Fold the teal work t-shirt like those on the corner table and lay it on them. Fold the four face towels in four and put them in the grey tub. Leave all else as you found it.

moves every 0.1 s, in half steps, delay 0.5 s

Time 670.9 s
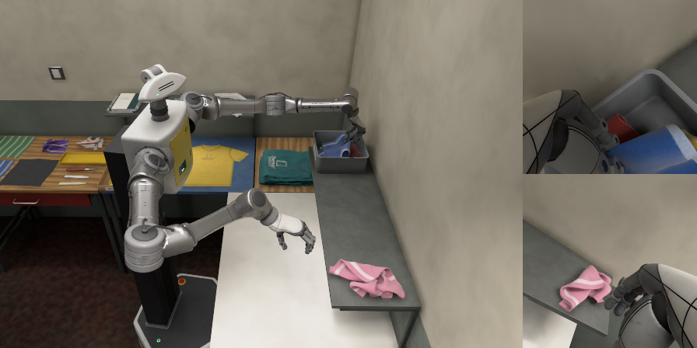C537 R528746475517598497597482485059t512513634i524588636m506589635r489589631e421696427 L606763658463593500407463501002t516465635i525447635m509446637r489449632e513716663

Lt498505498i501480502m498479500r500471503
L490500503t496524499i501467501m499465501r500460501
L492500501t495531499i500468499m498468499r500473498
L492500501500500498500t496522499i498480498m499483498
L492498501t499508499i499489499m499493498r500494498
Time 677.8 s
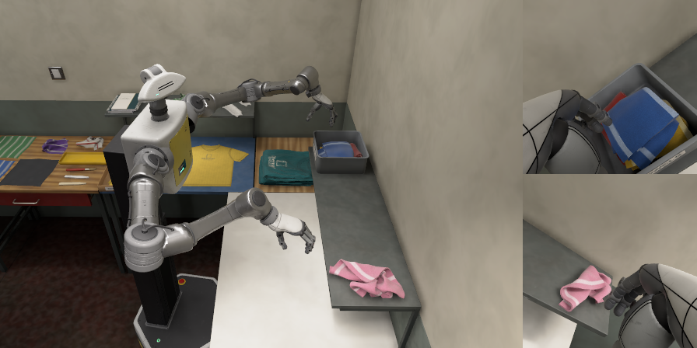C537 R528746475517598497597482485059t512513634i524588636m506589635r489589631e421696427 L569739664482598500402482501099t509507634i525391635m507391635r488391632e484720709

L479544493
L481542493
L486542495
L492540497
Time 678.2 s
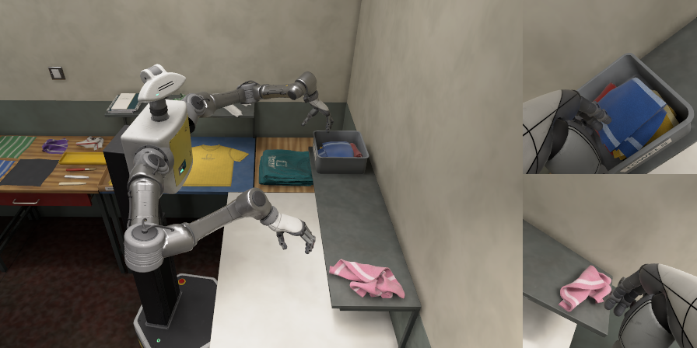C537 R528746475517598497597482485059t512513634i524588636m506589635r489589631e421696427 L564746662478598500402478501104t509510633i525389635m507389635r488388632e481723710

L494540498
L496540498
L496540498
L496538498
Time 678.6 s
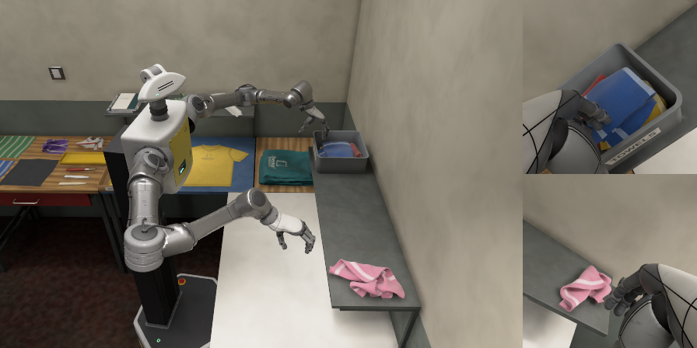C537 R528746475517598497597482485059t512513634i524588636m506589635r489589631e421696427 L560755661478598500402478501104t509509633i525389635m507388635r488388632e478728712

L496524500
hold
hold
hold
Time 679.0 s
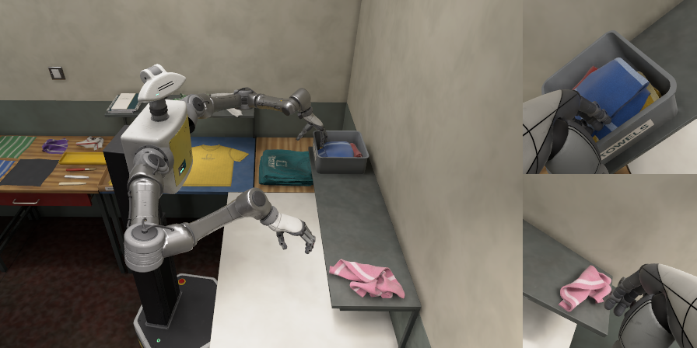C537 R528746475517598497597482485059t512513634i524588636m506589635r489589631e421696427 L559764660478598500402478501104t509509633i525389635m507388635r488388632e475733712

L496510500
L496522500
L496526500
L498524500
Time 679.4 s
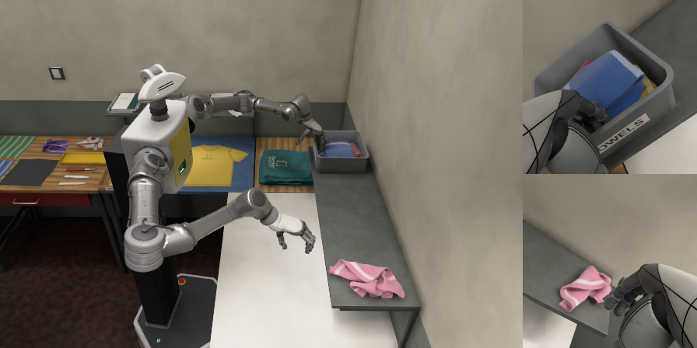C537 R528746475517598497597482485059t512513634i524588636m506589635r489589631e421696427 L559770660478598500402478501104t509509633i525389635m507388635r488388632e474736712

L498514500
hold
hold
hold
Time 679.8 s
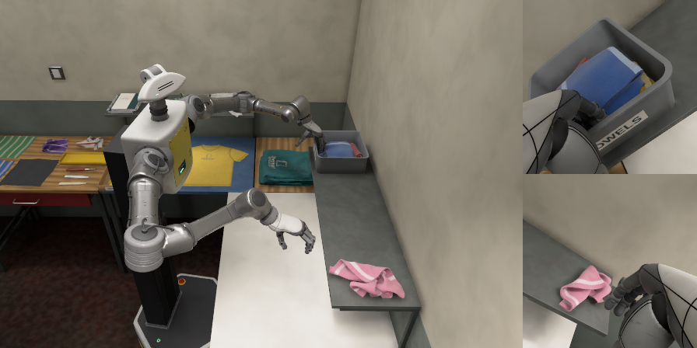C537 R528746475517598497597482485059t512513634i524588636m506589635r489589631e421696427 L559773660478598500402478501104t509509633i525389635m507388635r488388632e474737711

hold
L498502500
L498504500
L500502502
L502500504
L506498506
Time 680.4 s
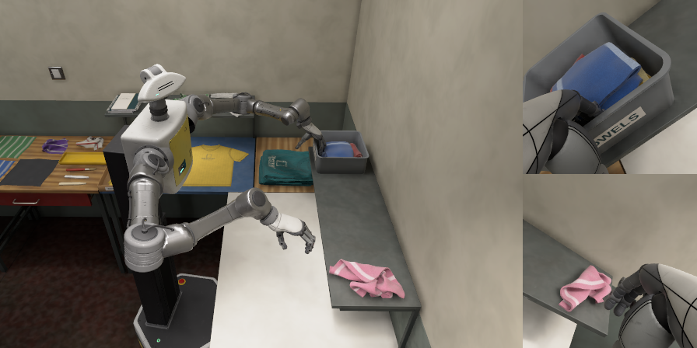C537 R528746475517598497597482485059t512513634i524588636m506589635r489589631e421696427 L559776660478598500402478501104t509509633i525389635m507388635r488388632e473739711

L509496509
L509496509
L507496510
L507496508
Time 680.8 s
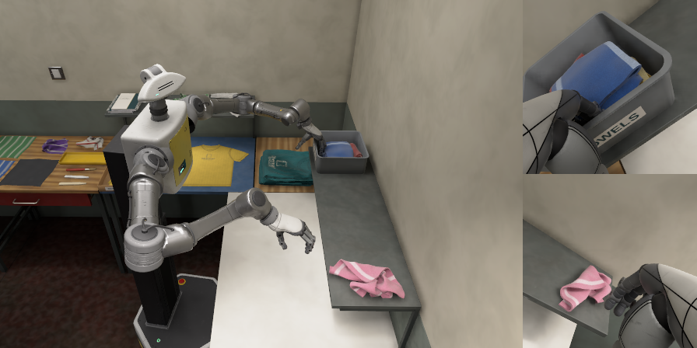C537 R528746475517598497597482485059t512513634i524588636m506589635r489589631e421696427 L559777660478598500402478501104t509509633i525389635m507388635r488388632e473739711

L507494508
hold
hold
hold
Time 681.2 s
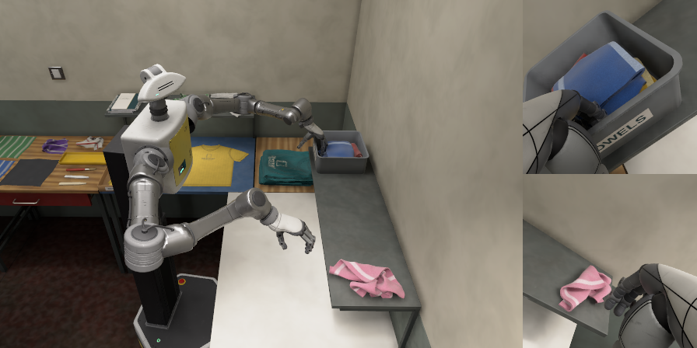C537 R528746475517598497597482485059t512513634i524588636m506589635r489589631e421696427 L561776662478597500403478501104t509509633i525389635m507389635r488388632e474739711

Lm500499500
hold
L498498502
L502498504
L506496506
L509496507
L509496507
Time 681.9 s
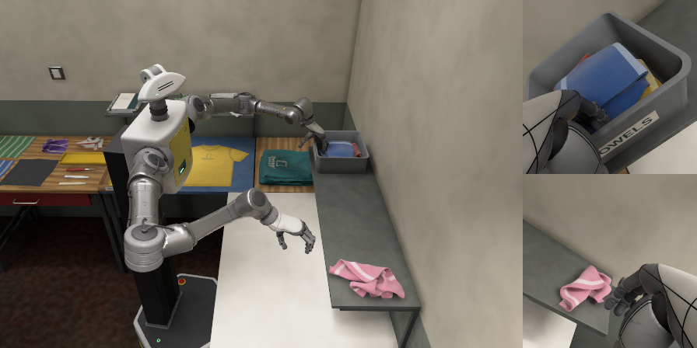C537 R528746475517598497597482485059t512513634i524588636m506589635r489589631e421696427 L563776663478598500402478501104t509509633i525389635m507388635r488388632e474738710

L509496507m499499500
L509494507
L509494507
L509496507
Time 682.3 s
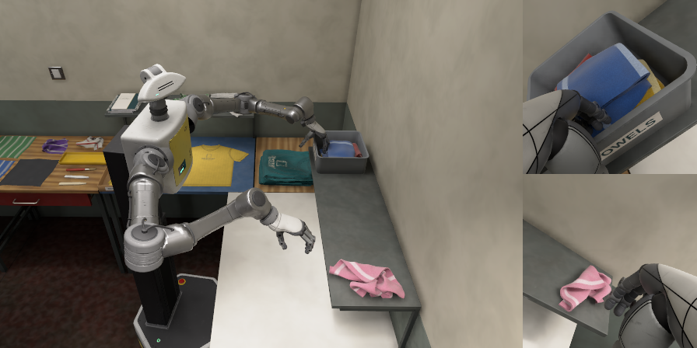C537 R528746475517598497597482485059t512513634i524588636m506589635r489589631e421696427 L564776664478598500402478501104t509509633i525389635m507388635r488388632e475738710

hold
L498494502
L494484500
L492472501m501500500
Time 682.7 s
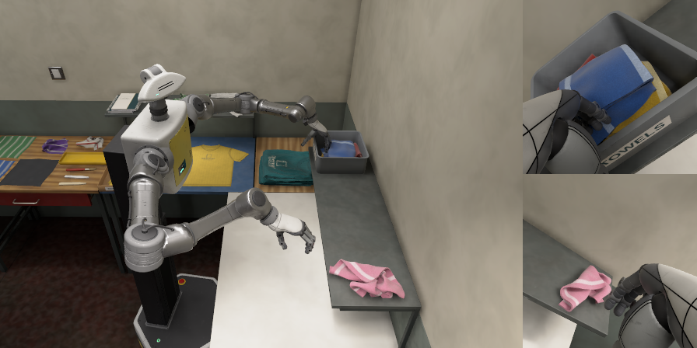C537 R528746475517598497597482485059t512513634i524588636m506589635r489589631e421696427 L566775665478597500403478501104t509509633i525389635m506388635r488388632e476737709

L492460501
L494448500
L498436500
L500428502
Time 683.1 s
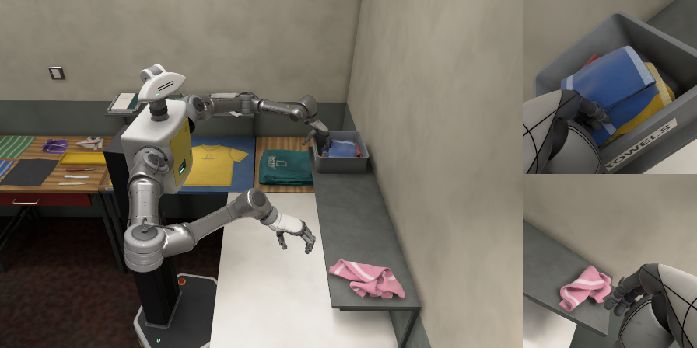C537 R528746475517598497597482485059t512513634i524588636m506589635r489589631e421696427 L567774666478598500402478501104t509509633i525389635m506388635r488388632e477737709

L504422504
L508422503
L516424503500500494500
L520430503501500490500
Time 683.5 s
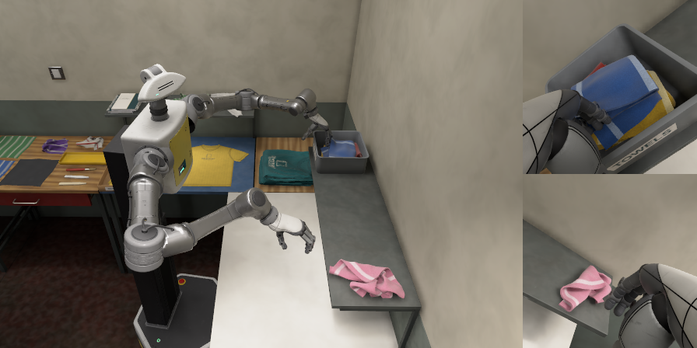C537 R528746475517598497597482485059t512513634i524588636m506589635r489589631e421696427 L566765666478598500402478501104t509509633i525389635m507388635r488388632e477733710

L520434503501500488500
L518440501499500488500
L516448501499500490500
L512460501501500492500
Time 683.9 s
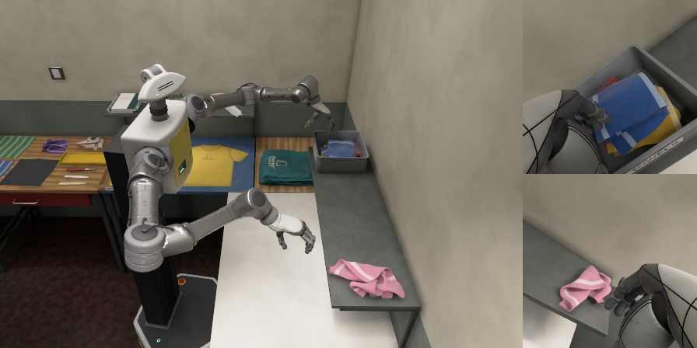C537 R528746475517598497597482485059t512513634i524588636m506589635r489589631e421696427 L568749667478598500402478501104t509509633i525389635m507388635r488388632e481726710

L506478502
L500494502500500498500
hold
L496498500
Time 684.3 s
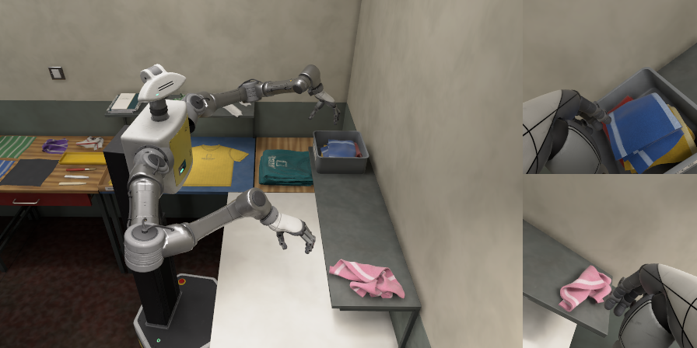C537 R528746475517598497597482485059t512513634i524588636m506589635r489589631e421696427 L574736667487599500401487501104t509509633i525389635m507388635r488388632e484720708

L498502498t501496501i500505501m500502500r500501500
L504512494500500496500t501493501i500508501m500506500r500505500
L507524489499500492500t502490500i500510500m500509500r500508500
L509528487499500492500t502490500i500510500m500510500r500510500
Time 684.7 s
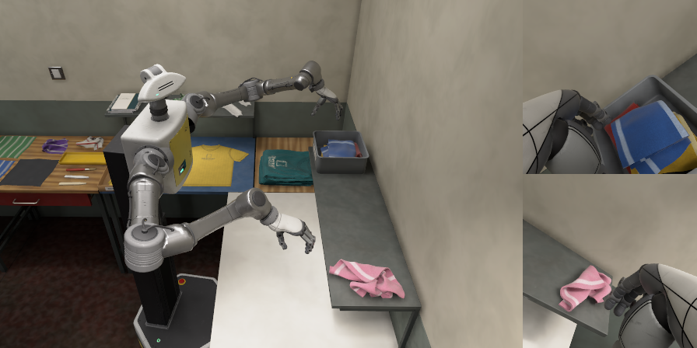C537 R528746475517598497597482485059t512513634i524588636m506589635r489589631e421696427 L576732667490599500401490501104t509509633i525389635m507388635r488388632e486718707

L509528487499500492500t502491500i500510500m500510500r500510500
L509528487501500492500t501491500i500510500m500510500r500510500
L511528489501500492500t502490500i500511500m500511500r500510500
L511526489499500492500t502490500i500511500m500511500r500511500
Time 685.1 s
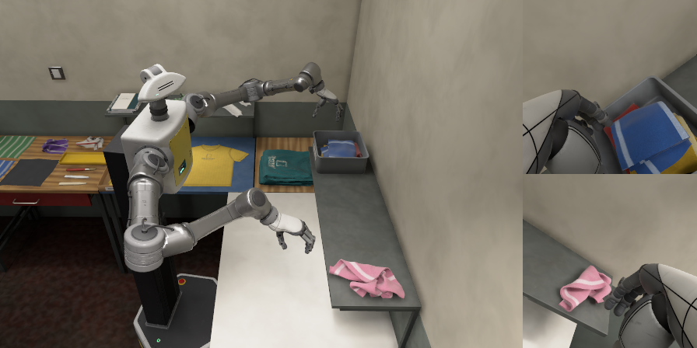C537 R528746475517598497597482485059t512513634i524588636m506589635r489589631e421696427 L576734666492600500400492501094t510504634i525396636m507392635r489392632e486719707

L509528487499500492500t502490500i500510500m500511500r500511500
L509528487499500492500t501491500i500505500m500507500r500510500
L509526489499500492500t500498500i500503500m500505500r500505500
L509528489499500492500t500498500m500504500r500503500
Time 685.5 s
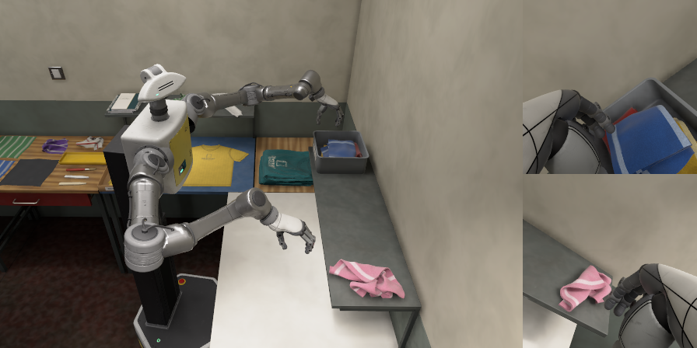C537 R528746475517598497597482485059t512513634i524588636m506589635r489589631e421696427 L579740664497600500400497501068t512491634i525409636m507406635r489405632e485724706

L509528489501500492500t500498500i500503500m500501500
L506526494501500492500t500501500i500501500m500501500
L500524496499500492500t500498500m500501500
L496522498500500494500i500499500
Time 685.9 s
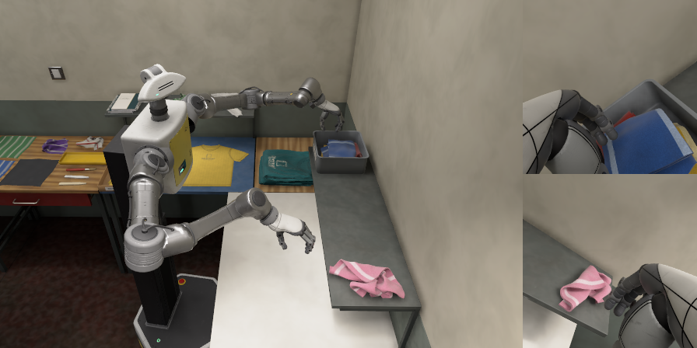C537 R528746475517598497597482485059t512513634i524588636m506589635r489589631e421696427 L583746661503600500400503501044t514479634i525420636m507418635r489419632e485729705

L498522498500500494500
L498524498500500494500e492514501
L498522498500500494500
L498522498500500494500
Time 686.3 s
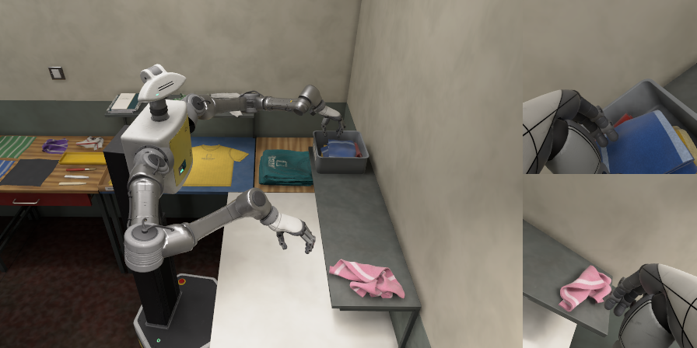C537 R528746475517598497597482485059t512513634i524588636m506589635r489589631e421696427 L585753659508600500400508501042t514479634i525422636m507420635r489421632e484734704

L498522498500500494500
L498520498
L498516500500500496500
L498514500
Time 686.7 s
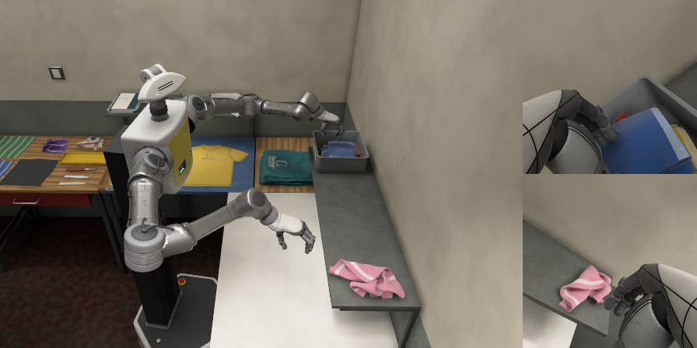C537 R528746475517598497597482485059t512513634i524588636m506589635r489589631e421696427 L585758659513599500401513501040t514477634i525421636m507421635r489421632e482737705

L498514500
L498516500500500498500
L498516500
L498514500500500498500
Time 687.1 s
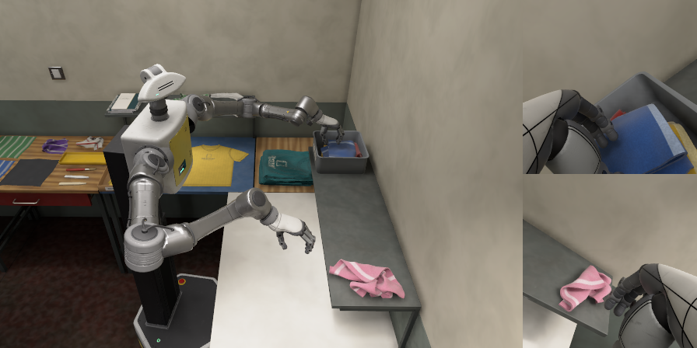C537 R528746475517598497597482485059t512513634i524588636m506589635r489589631e421696427 L585763658516599500401516501040t514477634i525421636m507421635r489421632e480741705

L498514500500500498500
L496514502
L496512502500500498500
L498506500
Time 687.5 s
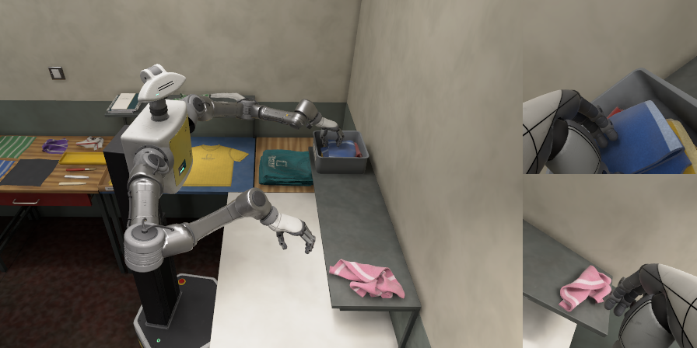C537 R528746475517598497597482485059t512513634i524588636m506589635r489589631e421696427 L586766658517598500402517501040t514477634i525421636m507421635r489421632e478743705

hold
hold
hold
hold
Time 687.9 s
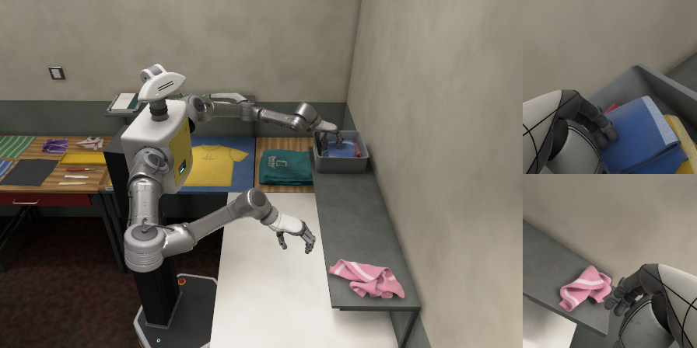C537 R528746475517598497597482485059t512513634i524588636m506589635r489589631e421696427 L586770658518598500402518501040t514477634i525421636m507421635r489421632e477745704

L496502500
L496506500
L498506500500500498500
L498506500
L498508502
L496508502
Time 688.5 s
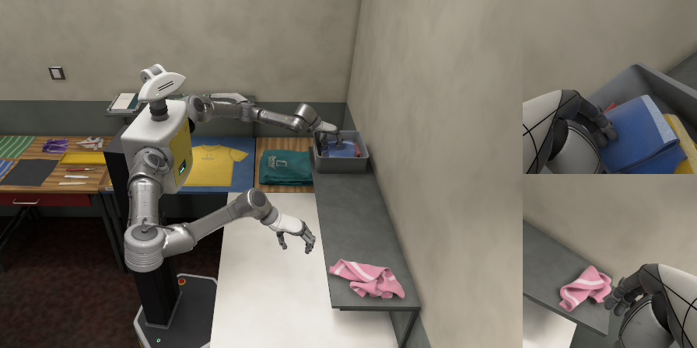C537 R528746475517598497597482485059t512513634i524588636m506589635r489589631e421696427 L586770658519598500402519501040t514477634i525421636m507421635r489421632e477746704

L496508500
L498506500500500498500
L498508500
L496508500
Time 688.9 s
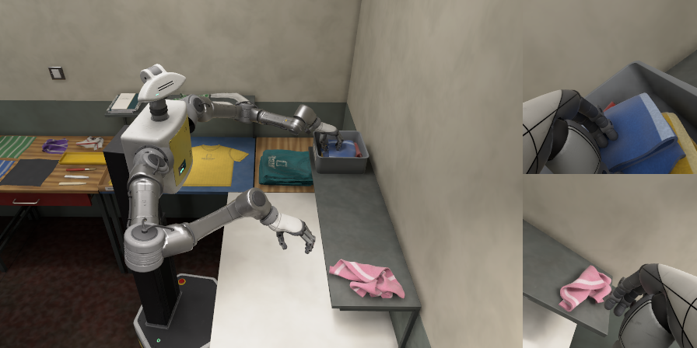C537 R528746475517598497597482485059t512513634i524588636m506589635r489589631e421696427 L586772658520598500402520501040t514477634i525421636m507421635r489421632e476747704

L496508502
L498506502
L498504500
Li499501500
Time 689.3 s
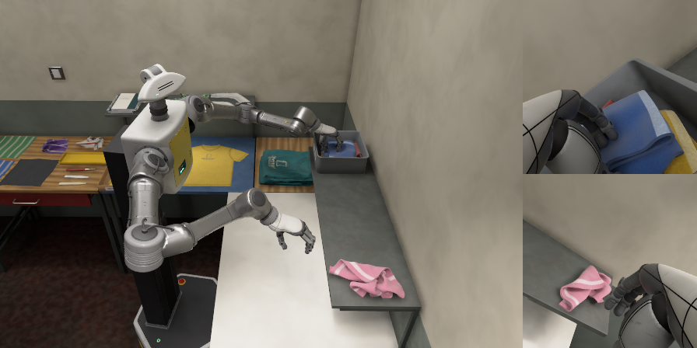C537 R528746475517598497597482485059t512513634i524588636m506589635r489589631e421696427 L586774658521598499402521501040t514477634i525421636m507421635r489421632e476748704

Li499501499r500500499
L498502500500500500500m499501500
hold
L496500502i500502500
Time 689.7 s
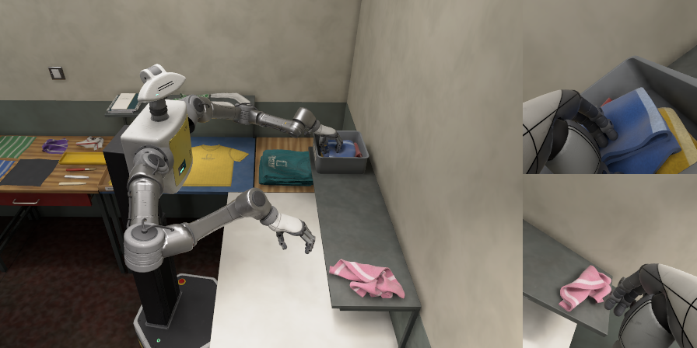C537 R528746475517598497597482485059t512513634i524588636m506589635r489589631e421696427 L586775658521598500402521501040t514477634i525421636m507421635r489421632e475749704

Lt500498500i500501501m500502500r500501500
L500500502500500498500t501495500i501504501m500505500r500504501
L502502502500500494500t501492500i501507500m500509500r500508501
L502502502499500492500t501496500m500505500r500510500
L502502502501500492500t501496500i500506500m500506500r500505500
L502502500501500490500t501496500i500506500m500505500r500504500
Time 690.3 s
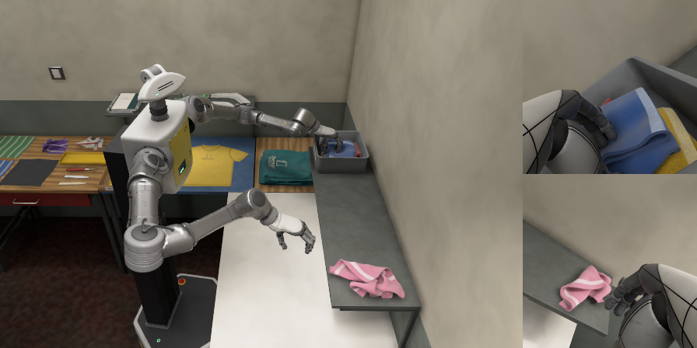C537 R528746475517598497597482485059t512513634i524588636m506589635r489589631e421696427 L586775658521598500402521501040t514477634i524421635m506421635r489421631e475750704

L502502500499500490500
L502502500499500490500t501488497i499507498m500504498r500505500
L502504502499500490500t502478493i498513496m500507497r500505500
Lt502480493r500504500
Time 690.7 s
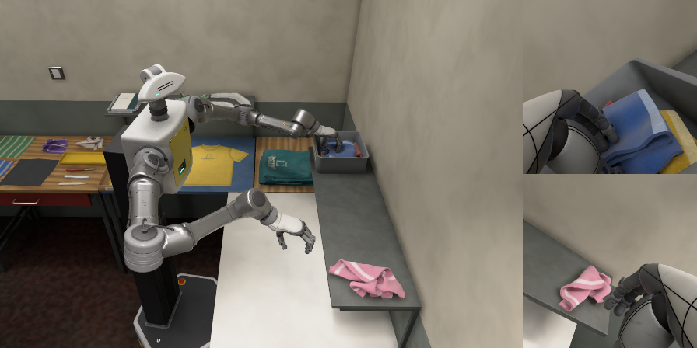C537 R528746475517598497597482485059t512513634i524588636m506589635r489589631e421696427 L587775658526597500403526501028t515471634i525426636m506428636r489429632e474751704

Lt500491497i499507498m500504499
L498500500t499496499i499505499m500503500r500502500
Lt499498500i500503499m500502500
Lt499500501r500503500
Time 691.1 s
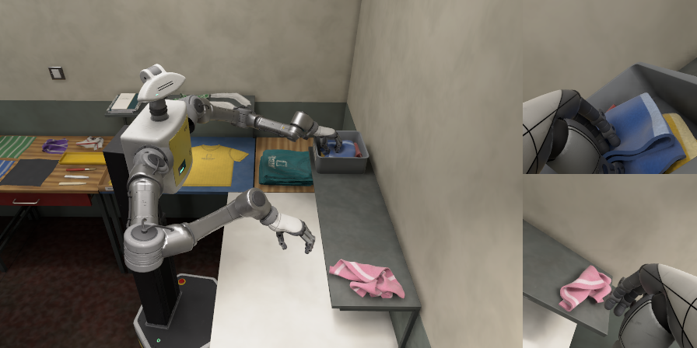C537 R528746475517598497597482485059t512513634i524588636m506589635r489589631e421696427 L588775658533594500406533501014t516463633i525433635m506433635r489434632e472754703

Lt499501501i500502500
Lt499502500i500501500m500501500
Lt499502500r500502499
Lr500502499
hold
Lt500501501i500500501
L498500500500500502500i500499501
L498498500501500510500t500501500
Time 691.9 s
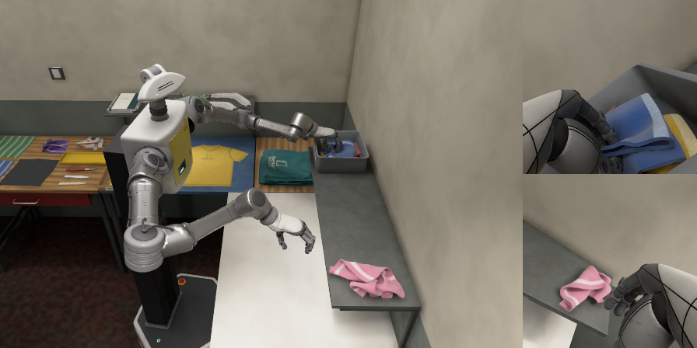C537 R528746475517598497597482485059t512513634i524588636m506589635r489589631e421696427 L588775658534594500406534501010t517461633i525436635m506435635r489438632e472755703

L498496500499500518500t500501500r500502500
L498494500500500522500
L500492500500500524500
L502490500500500524500
L502490500500500524500
L500492502500498522500
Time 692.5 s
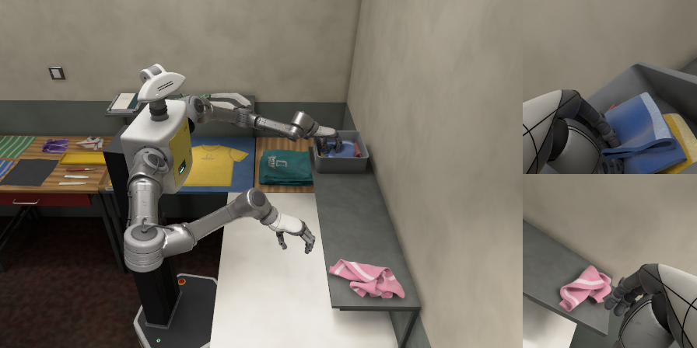C537 R528746475518598497597482485059t512513634i524588636m506589635r489589631e421696427 L588775658530595500405530501012t516463634i524435635m506435635r489439631e473754703

L500492502499500518500
L500494502501500512500
hold
hold
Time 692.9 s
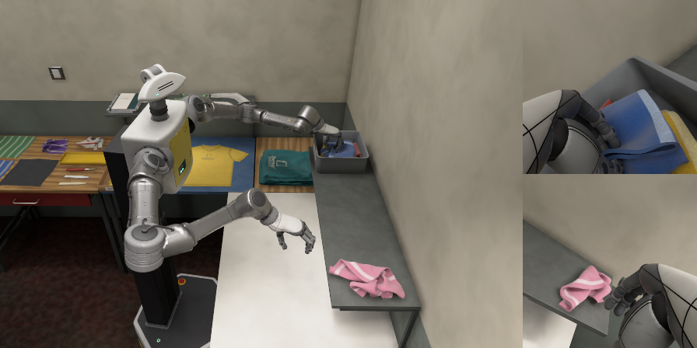C537 R528746475517598497597482485059t512513634i524588636m506589635r489589631e421696427 L588774658513599500401513501013t516464634i525435636m506435635r489440632e479747702

hold
hold
L498496500500500502500t500498499i500502499m500501500
L500496500t501488497i499507498m500504499
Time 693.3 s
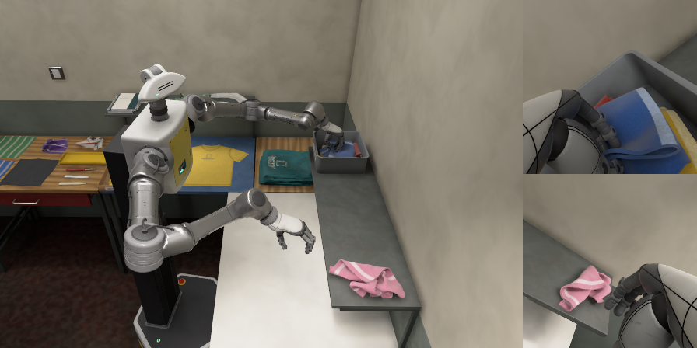C537 R528746475517598497597482485059t512513634i524588636m506589635r489589631e421696427 L588773658502600500400502501013t516464634i525435636m506435635r489440632e484742700

L502496500500500502500t502478492i498513496m500507498
L502498500t503472488i498516494m500509497
L502496502t503474488i498516493r500501500
L502496502t502475488m499509496
Lt502475488i498516493r500502500
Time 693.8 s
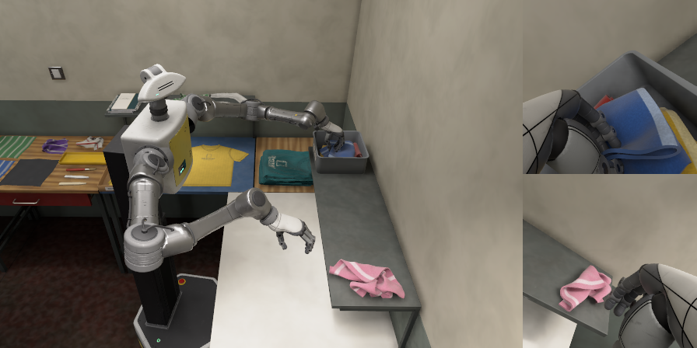C537 R528746475517598497597482485059t512513634i524588636m506589635r489589631e421696427 L588772658501600500400501501011t516463633i525436635m506436635r489440632e485741699

Lt503475488m499510496
Lt503475488i498517493m500510496
Lt503475488
Lt503474488
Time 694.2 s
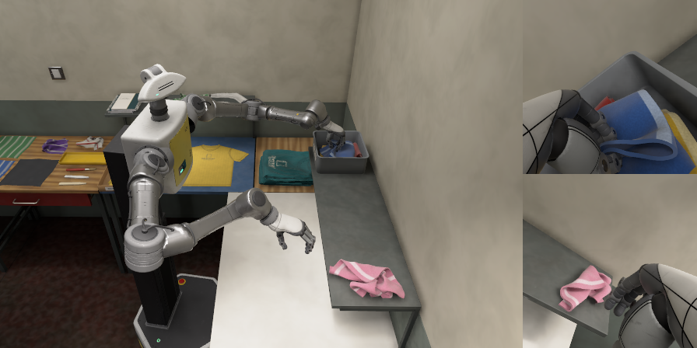C537 R528746475517598497597482485059t512513634i525588636m506589635r489589631e421696427 L589772658500600500400500501003t518456632i524438635m507437635r489441632e486741699

Lt503474488r500501500
Lt503474488
Lt503474488i496517493m499511495r500502499
L498498500t503474488
L502488500t503474488
L506478502t503474488r500501500e514482495
L506472502t503474488
L506470502t503474488
L508470501t503474488
L508470501t503474488
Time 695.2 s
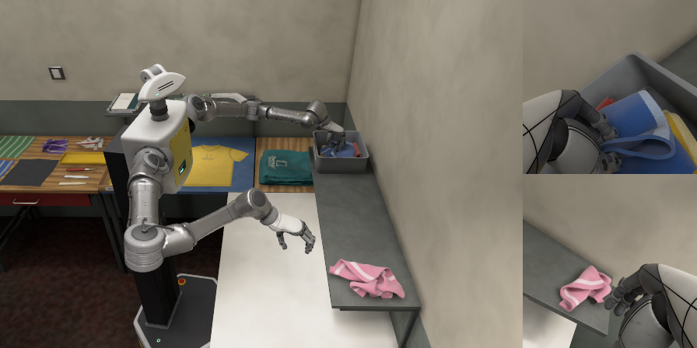C537 R528746475517598497597482485059t512513634i524588636m506589635r489589631e421696427 L590772658500600500400500501002t518456632i526439635m506438635r489443631e486741698

L506472502t503474488
L506470502t503474487
L508470501t503474487
L508466499t503474487
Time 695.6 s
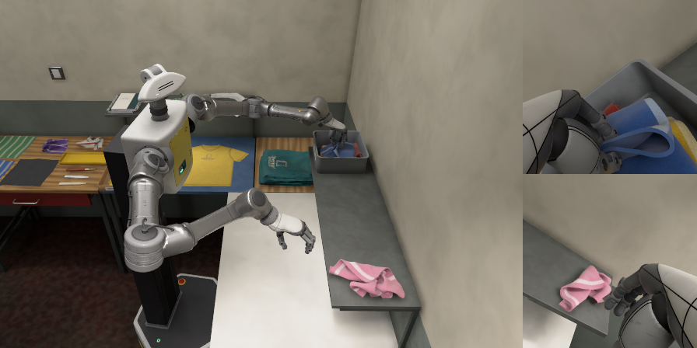C537 R528746475517598497597482485059t512513634i524588636m506589635r489589631e421696427 L592767658500600500400500501002t518456632i526438635m506438635r489443632e488737698

L508466499500500498500t503474487
L508466501t503474487
L508466501500500498500t503474488
L508466501t503474488
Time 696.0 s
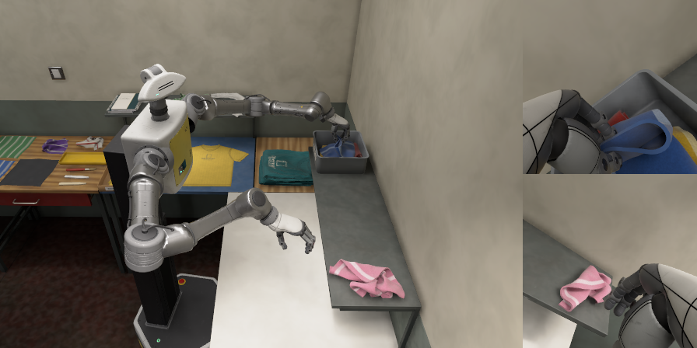C537 R528746475517598497597482485059t512513634i524588636m506589635r489589631e421696427 L594761658500600500400500501002t518456632i526438635m506438635r489443632e491734697

L508466499t503474487r500501500
L508466499500500498500t503474487
L504464500t503474487
L496464502500500496500t503474487
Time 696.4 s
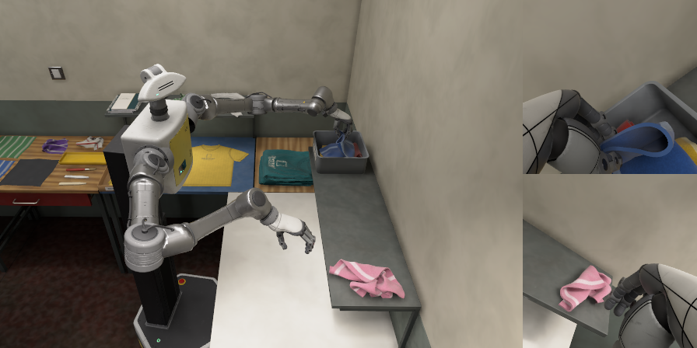C537 R528746475517598497597482485059t512513634i524588636m506589635r489589631e421696427 L596754658501600500400501501002t518456632i526438635m506438635r489443632e493731695

L494464502t503474487
L494464500500500496500t503474487
L494462498500500496500t503474487
L494464500500500496500t503474487i496518492
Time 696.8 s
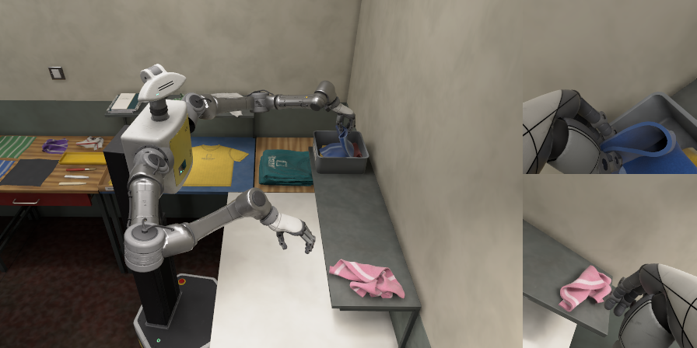C537 R528746475517598497597482485059t512513634i524588636m506589635r489589631e421696427 L599747658502600500400502501002t518456632i526438635m506438635r489444632e496727694

L496464500500500496500t503474487
L496464500t503474487
L492466501500500496500t503474487
L486472501t503474487
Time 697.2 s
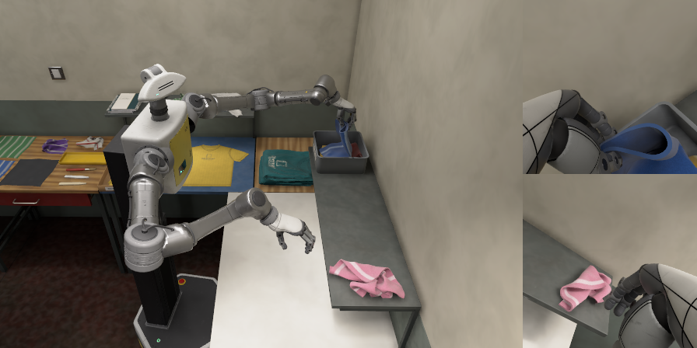C537 R528746475517598497597482485059t512513634i524588636m506589635r489589631e421696427 L599740658504600500400504501002t518456632i526438635m506438635r489444632e496724694

L484474501500500496500t503474487
L486472501500500496500t503474487
L486472501500500496500t503474487
L486474501t503474487
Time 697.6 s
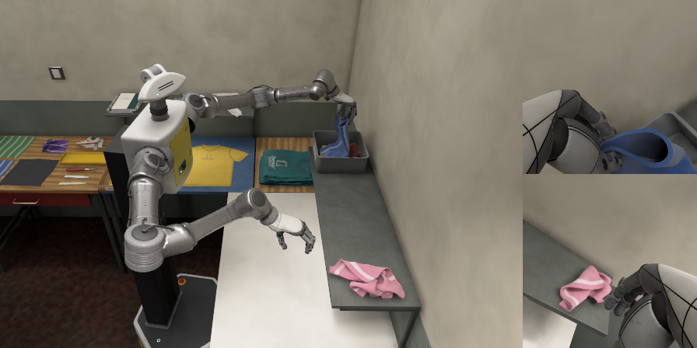C537 R528746475517598497597482485059t512513634i524588636m506589635r489589631e421696427 L598733658507600500400507501002t518456632i526438635m506438635r489444632e497721694

L486474501500500498500t503474487
L488472499502500496500t503474487
L486472499502500496500t503474487
L486474501500500496500t503474487e498490504
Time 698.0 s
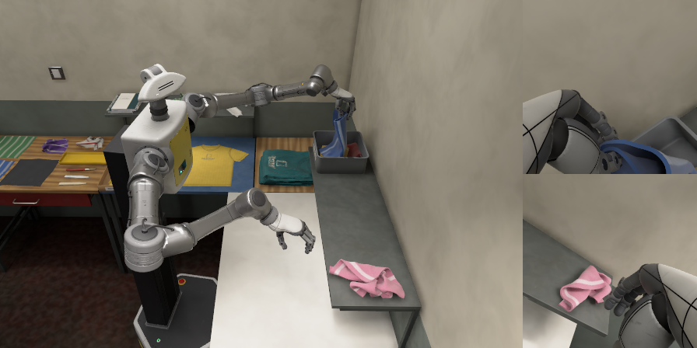C537 R528746475517598497597482485059t512513634i524588636m506589635r489589631e421696427 L596727658510600500400510501002t518456632i526438635m506438635r489444632e496720696

L490482501t503474488e500490502
Lt503474488
L498498500t503474488
Lt503474487
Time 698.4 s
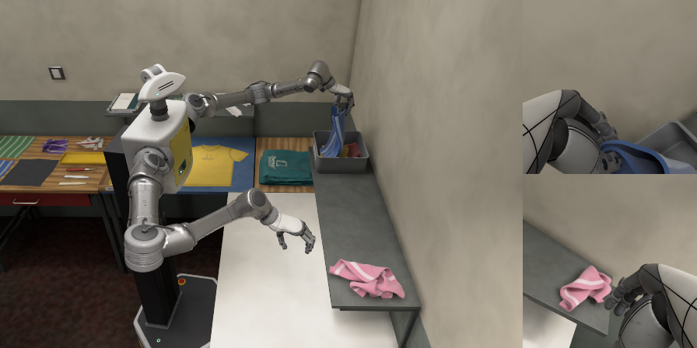C537 R528746475517598497597482485059t512513634i524588636m506589635r489589631e421696427 L594721658512599500401512501002t518456632i526438635m506438636r489444632e495718697

Lt503474487
Lt503474487
Lt503474487
Lt503474487
